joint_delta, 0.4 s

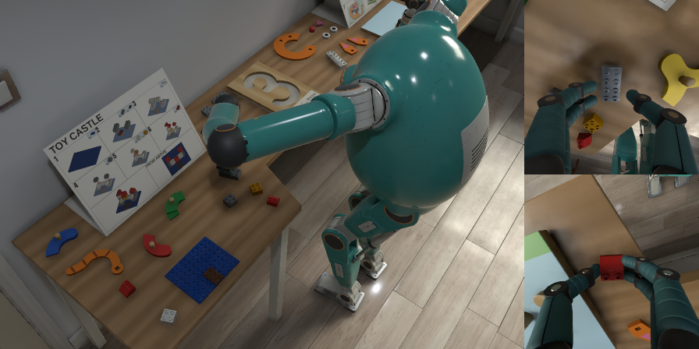R joints 54 121 -92 123 90 -32 -57, 215 -523 15, 0 0 -100, 30 95 0, 26, tips 0 -22 145, 12 22 146, -12 22 146. L joints 81 91 -85 125 -98 64 -17, 370 329 49, 0 0 -100, 32 -95 0, 41, tips 0 30 145, 12 -28 147, -12 -28 146. Torso joints 441. Base. Camera -289 1073 1195, 38 -52 -77, -80 -59 1

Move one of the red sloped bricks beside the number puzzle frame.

R508527516519523478486485t500517493i500486495m500486495 L499501500500500499499501t500501500i500500500m500500500 B500500500
